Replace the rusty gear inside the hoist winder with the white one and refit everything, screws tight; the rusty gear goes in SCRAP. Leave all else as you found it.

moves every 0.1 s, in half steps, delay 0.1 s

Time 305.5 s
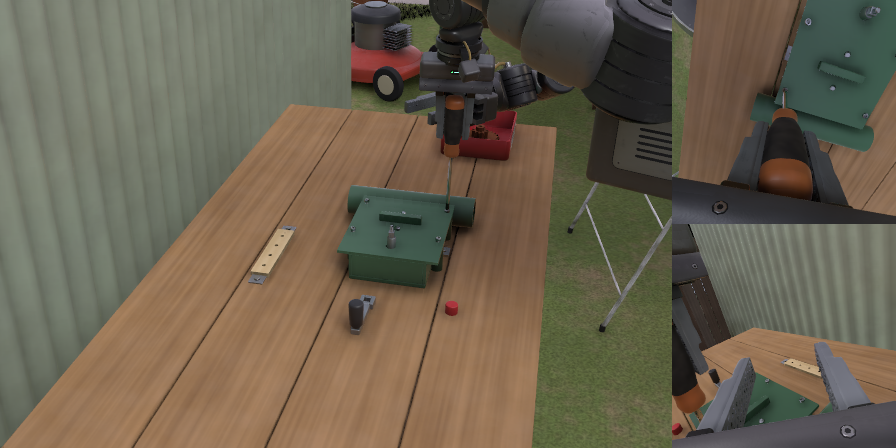C530 R536634579416500446446500584054e640597639 L548635557500600504401500517029e512545509

L500504500500578500500
L500504500500598500500
L501504499500602500500e511478503
L501504499500602500500
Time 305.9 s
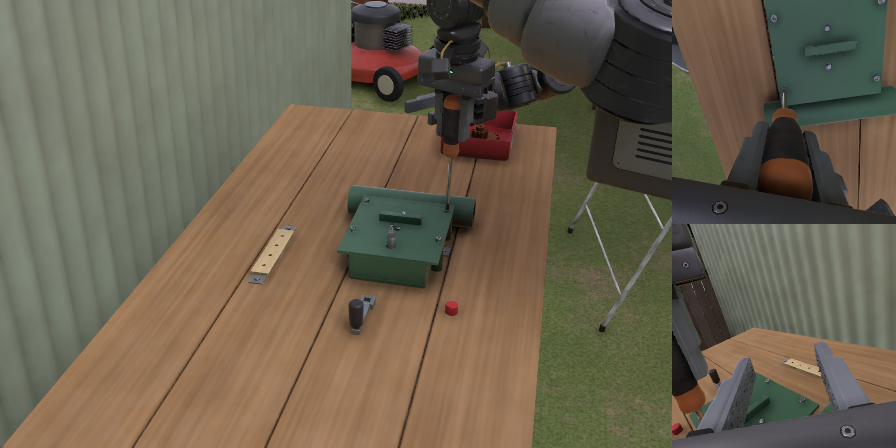C530 R535634579416500446446500584054e640597639 L548635557503600503425500566029e512543509

L501504499500602500500
L500504500500604500500
L500504500500604500500
L499504499500602500500e518478507
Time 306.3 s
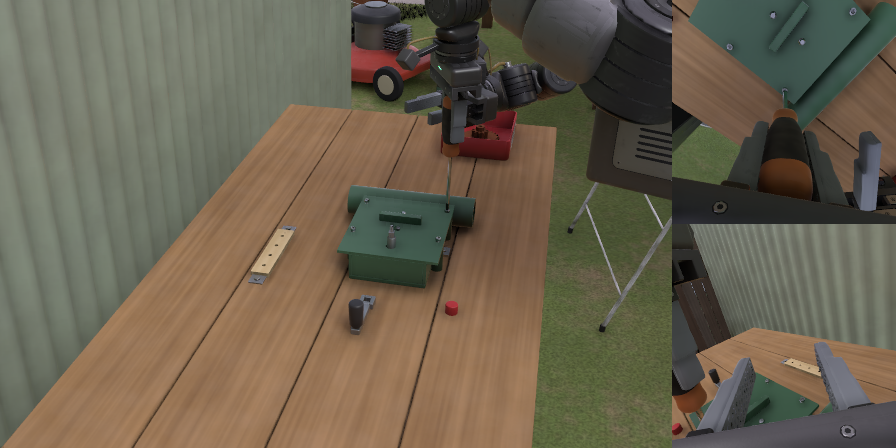C530 R536634579416500446446500584054e640597639 L548635556504600501480500598029e515538510

L500504500500602500500
L500504500500602500500
L500504500500600500500e526474508
L499504499500602500500
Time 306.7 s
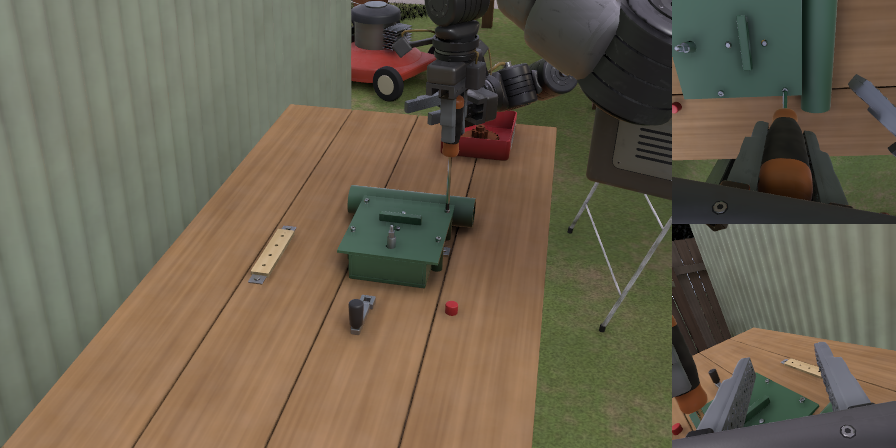C530 R536634579416500446446500584054e640597639 L548635556503600497558500582029e519533511

L499504499500596500500
L500504500500562500500e507498504
L500504500500526500500
hold
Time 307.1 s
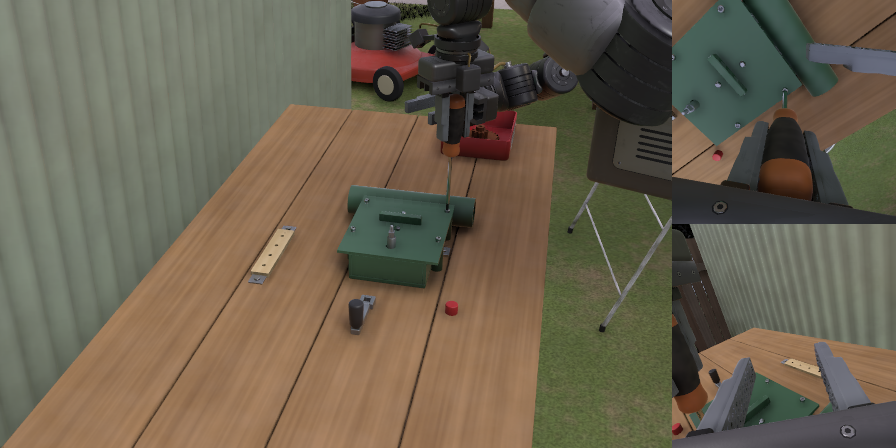C530 R536634579416500446446500584054e640597639 L548635556501600496591501541029e523530513

hold
L500504500501532499500
L500504500501560499500e499504501
L500504500500572500500
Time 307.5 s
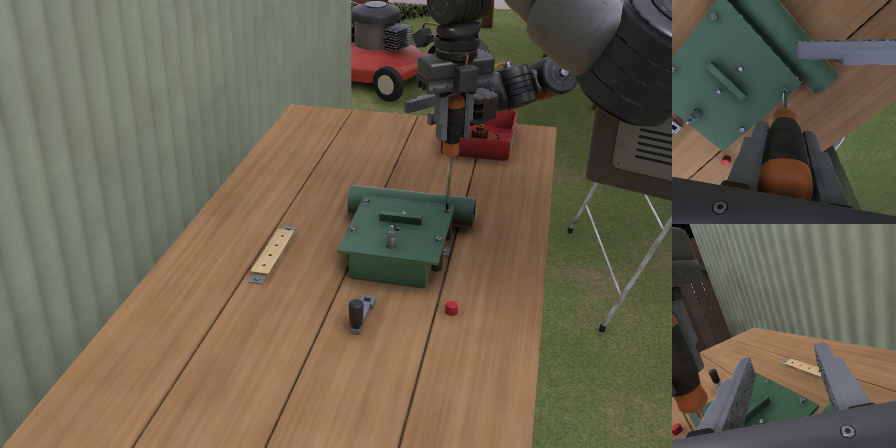C530 R535634579416500446446500584054e640597639 L548635556501600496596500527029e523529513

L500504500500570500500e500504503
L500504500501546499500
L500504500501520499500
hold
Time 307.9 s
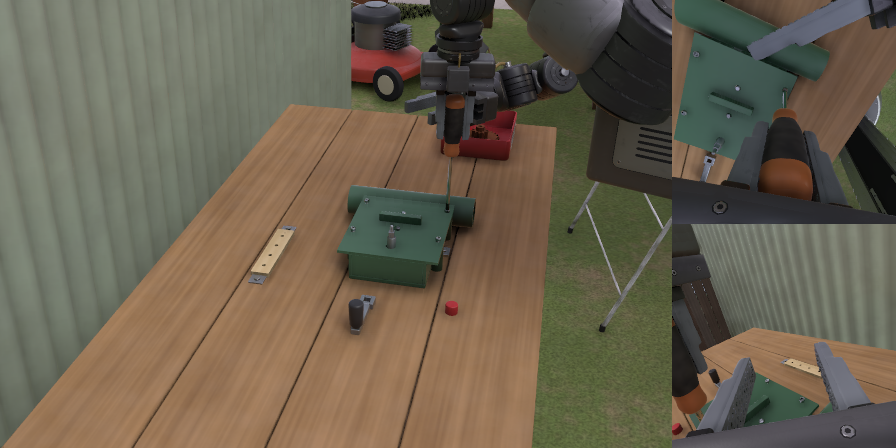C530 R536634579416500446446500584054e640597639 L548635556499600496600500491029e524530513

hold
L500504500500492500500
L500504500500482500500
L500498500501480499500
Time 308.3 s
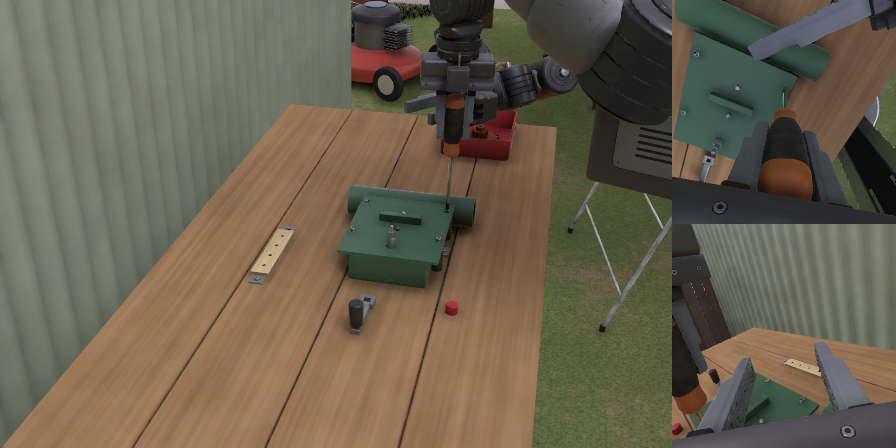C530 R536634579416500446446500584054e640597639 L548635556499600496600500494029e524530513

L500490500501484499500
L500476500501488499500
L500468497500484500500
L500478492500468500500
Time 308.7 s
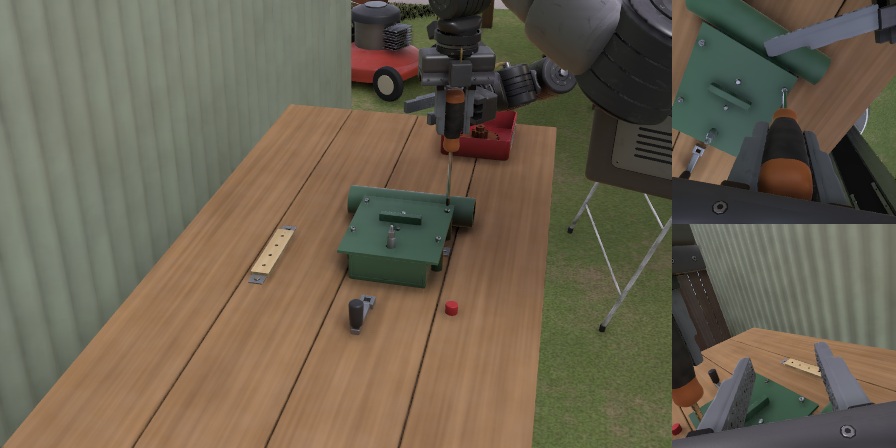C530 R535634579416500446446500584054e640597639 L547632556501600497600500506029e522529512

L498492484500446500500
L494498480500422500500
L491498475500404500500
L491496472500398500500
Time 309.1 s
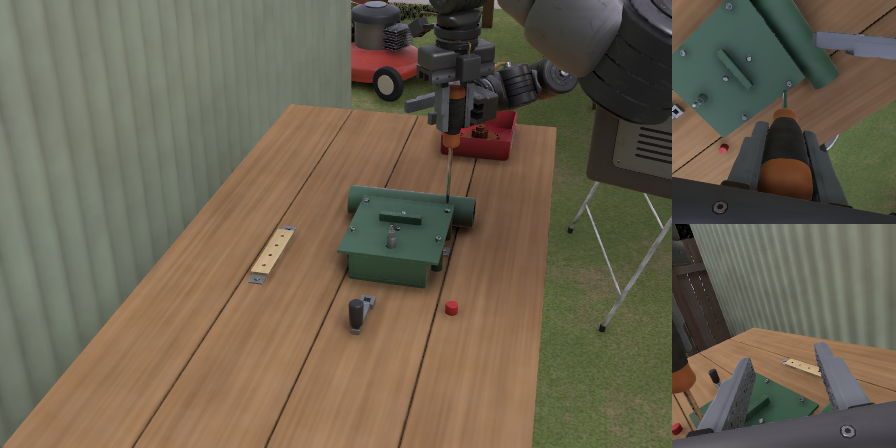C530 R535634579416500446446500584054e640597639 L547630553502600497587500550029e518530509

L494498472500396500500e466516475
L494498472500394500500e468514475
L495498473500394500500e468516475
L493496473500392500500e471514475
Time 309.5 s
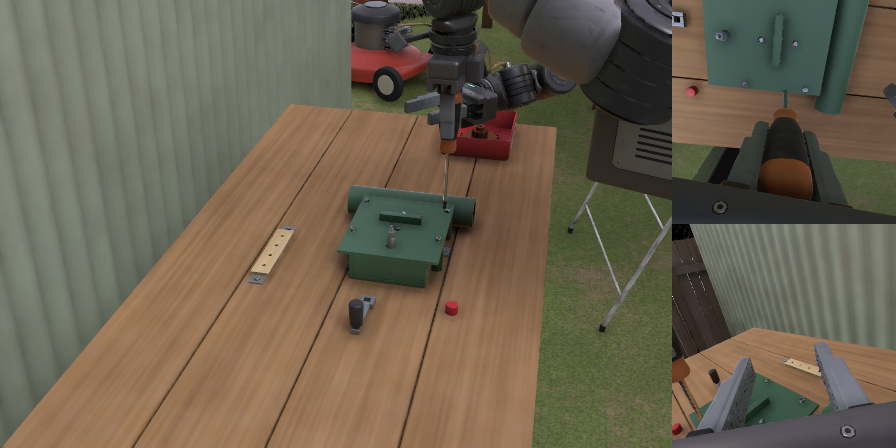C530 R535634579416500446446500584054e640597639 L545630547504600499528500596029e510534503

L491496472500392500500e474510475
L492498470500394500500e476512476
L494498472500394500500e477512478
L492498473500394500500e478510479
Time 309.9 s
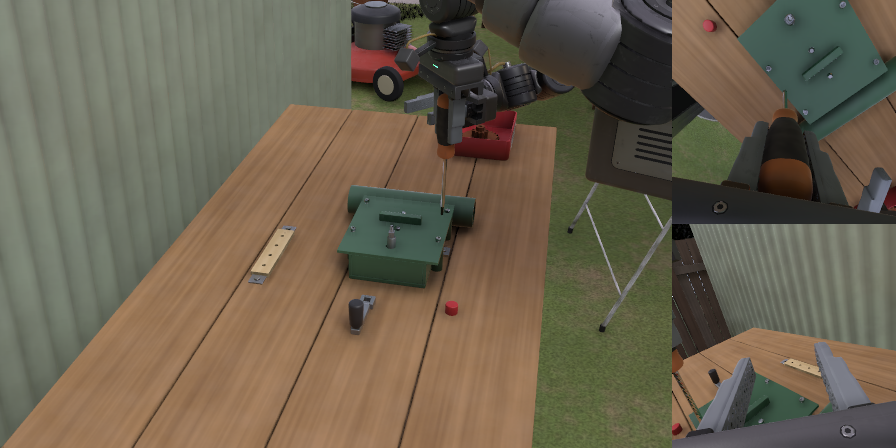C530 R535634579416500446446500584054e640597639 L544629542503600502461500592029e504536498

L492496473501394499500e481506479
L491498472500394500500e490490482
L492498473499400499500e498478484
L494496477500416500500e498482487
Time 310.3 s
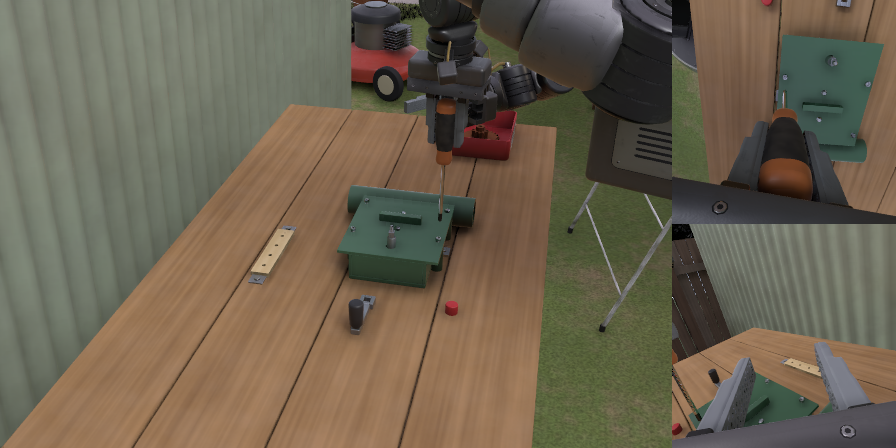C530 R535634579416500446446500584054e640597639 L542629535501600504405500530029e501537494

L496496485500438500500e496494490
L497498492500466500500e496502496
Le499500499
L500500500
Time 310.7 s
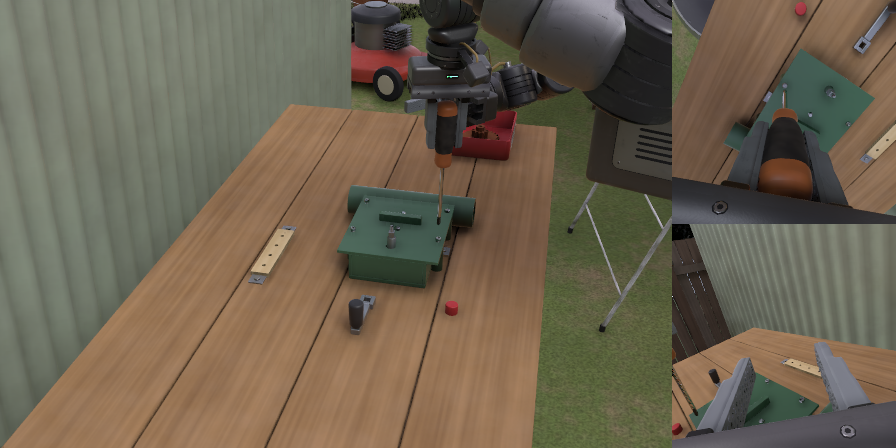C530 R535634579416500446446500584054e640597639 L541628533500600504400500492029e500535492

L500500500500500500500
L501502499
L503514497
L503528497
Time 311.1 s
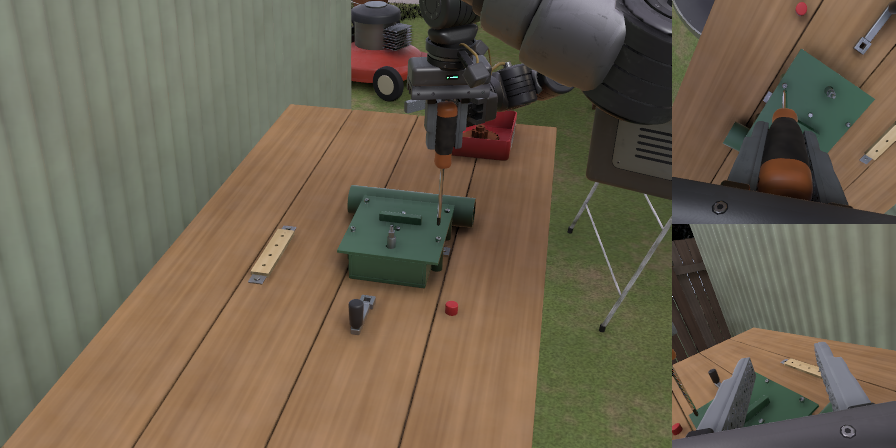C530 R535634579416500446446500584054e640597639 L541629533500600504400500492029e500535492

L501528499
L500522500
L500512500
L501508499
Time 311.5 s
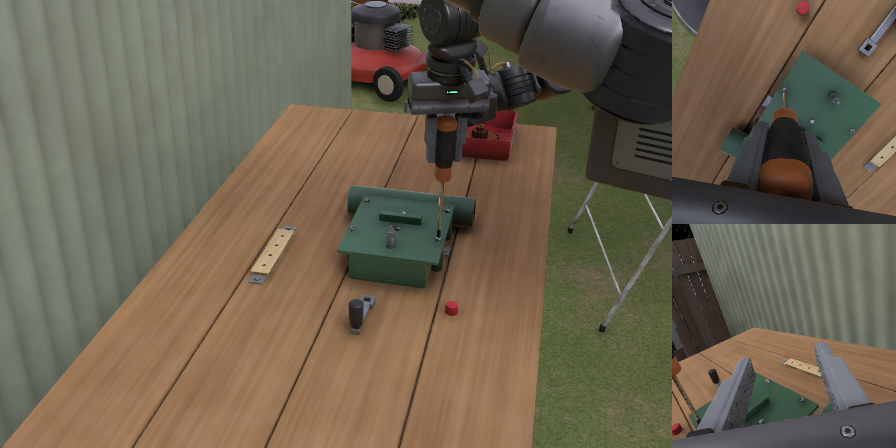C530 R535634579416500446446500584054e640597639 L541634532500600504400500492029e500540493

L501506499
hold
hold
L500506500499546499500
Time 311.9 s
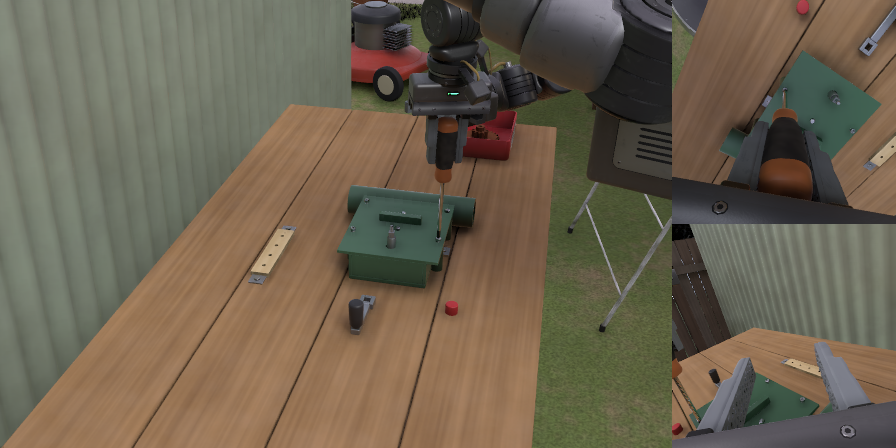C530 R536634579416500446446500584054e640597639 L541634532499600504400499492029e500540494

L501506499499592499500e499496496
L501506499500612500500
L501506499500616500500
L501506499499616499500
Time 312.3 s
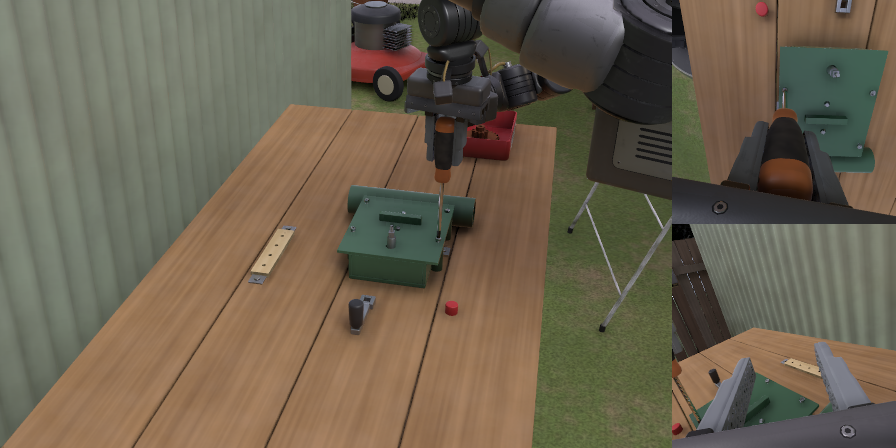C530 R536634579416500446446500584054e640597639 L542635532501600504415499552029e500539493

L501504499499616499500e503492500
L501504499499616499500
L501504499500616500500
L501504499500616500500e507490507
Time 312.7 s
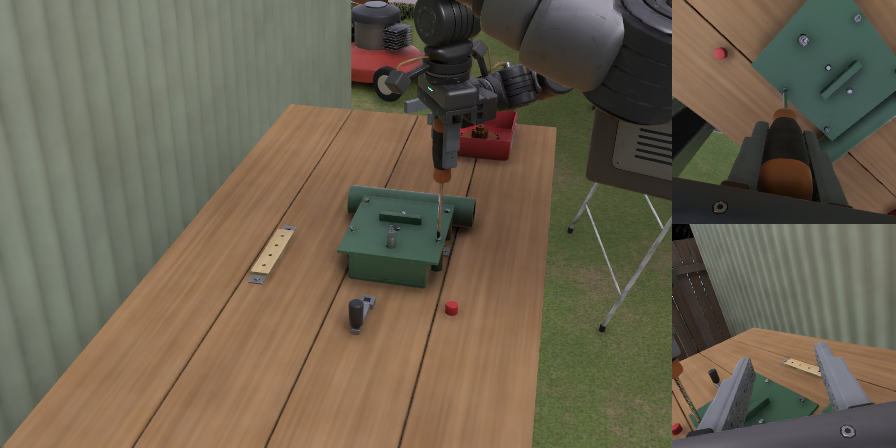C530 R535634579416500446446500584054e640597639 L542635532503600500482500598029e501537493

L499504499499616499500
L499504499499614499500
L500504497499614499500e513488510
L501504499500616500500
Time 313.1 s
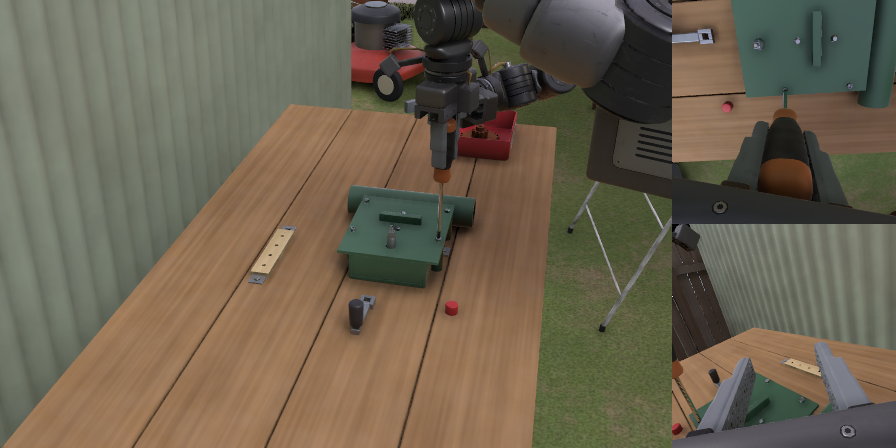C530 R535634579416500446446500584054e640597639 L542635532503600497561500580029e502535495

L500504500500616500500
L500504500499616499500e517484511
L499504499499614499500
L499504499500616497500
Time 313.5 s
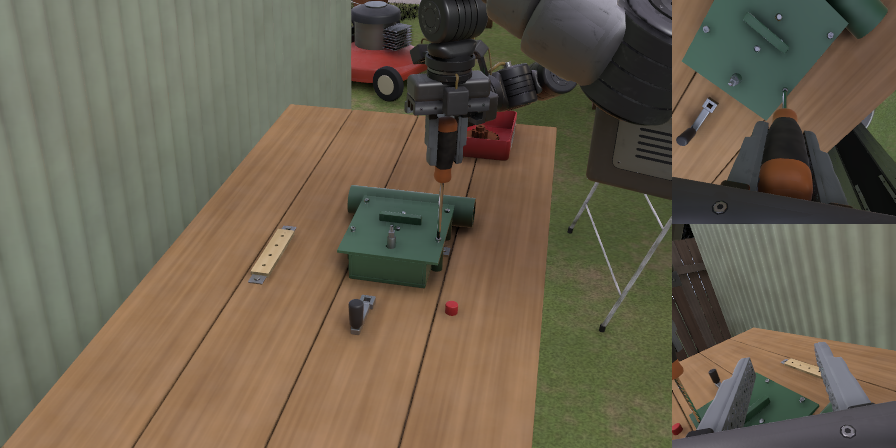C530 R535634579416500446446500584054e640597639 L541635532500600496600501508029e506531497

L500504500499616499500
L500504500499616499500e513488507
L500504500499616499500
L500504500499614499500
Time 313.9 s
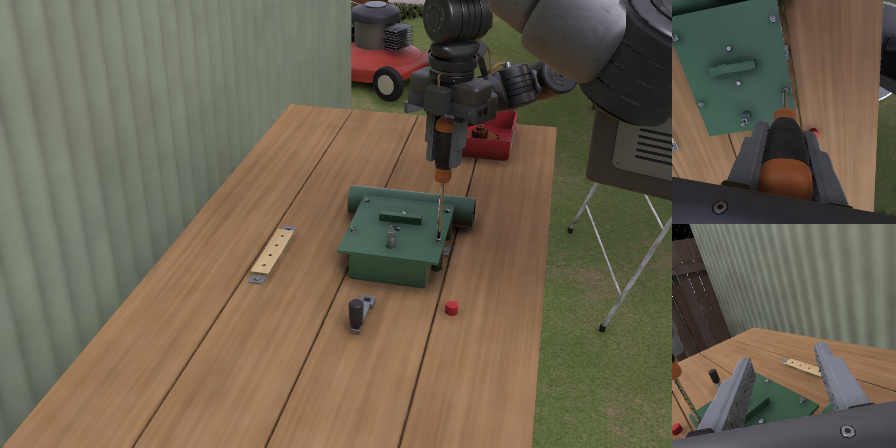C530 R535634579416500446446500584054e640597639 L541635532497600497573501431029e509528499

L500504500499614499500e507490501
L500504500499614499500
L500504500499616499500
L501504501499616499500e501494499
